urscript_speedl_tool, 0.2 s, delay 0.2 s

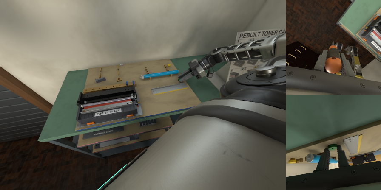R 234 392 446, -71 71 -3, 4 0 -100, 21. L -378 131 7, 0 100 0, 79 0 61, 33. Base. Head -38 51. Camera 419, 0 78 63, 100 0 0

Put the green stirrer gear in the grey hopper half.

speedl(in_tool([-0.060, 0.010, -0.045, -0.03, -0.01, 0.16]), a=5) # right
rq_move(254) # right
speedl(in_tool([0.000, 0.000, 0.000, 0.00, 0.00, 0.00]), a=5) # left
rq_move(254) # left
set_base([0.000, 0.000, 0.00])
set_head([0.00, 0.00])
